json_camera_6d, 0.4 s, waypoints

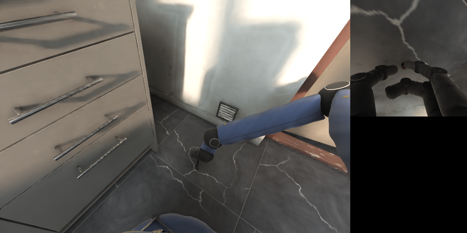R 126 238 934, -6 24 97, -95 -30 2, 1, tips 0 -37 167, 15 -2 169, -15 -25 119. Base. Head 10 45. Camera 866, 0 -70 -71
{"arm": {"position": [0.126, 0.238, 0.934], "rotation": [-0.299, 0.923, -0.242, -0.953, -0.303, 0.020], "gripper": 0.001, "thumb": [0.000, -0.037, 0.167], "index": [0.015, -0.002, 0.169], "middle": [-0.015, -0.025, 0.119]}, "base": [0.000, 0.000, 0.000], "head": [0.173, 0.787]}

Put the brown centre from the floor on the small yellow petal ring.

{"arm": {"position": [0.121, 0.240, 0.935], "rotation": [-0.297, 0.955, 0.013, -0.949, -0.294, -0.113], "gripper": 0.001, "thumb": [0.000, -0.037, 0.168], "index": [0.015, -0.001, 0.170], "middle": [-0.015, -0.025, 0.119]}, "base": [0.000, 0.000, 0.000], "head": [0.172, 0.787]}
